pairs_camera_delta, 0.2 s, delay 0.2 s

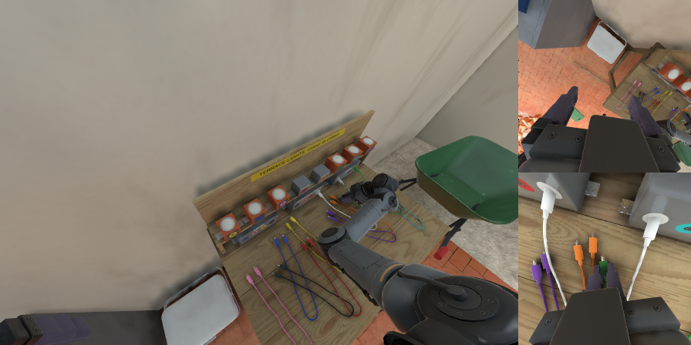R 430 130 865, -34 41 85, 50 -68 53, 12. L -265 239 197, 0 61 79, 53 -67 52, 94. Base. Camera 780, 0 -62 -79

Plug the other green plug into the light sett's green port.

R: position x=-4 y=-43 z=-48 rotation rx=+1.3 ry=+4.4 rz=+4.0 grip=-12 | L: position x=+0 y=+0 z=+0 | base forward=+0 left=+0 turn_left=+0.0
